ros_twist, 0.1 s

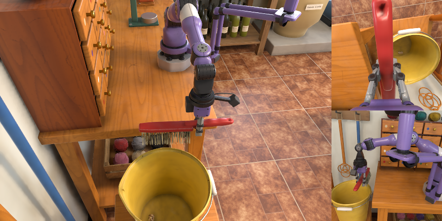R 308 322 852, 0 0 -100, 76 65 0, 20. Camera 774 568 1426, -56 -45 -69, -62 79 -1

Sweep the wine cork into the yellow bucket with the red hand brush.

twist: {linear: {x: -0.003, y: -0.028, z: 0.007}, angular: {x: -0.01, y: -0.01, z: -0.17}}
gripper: {position: 0.000}
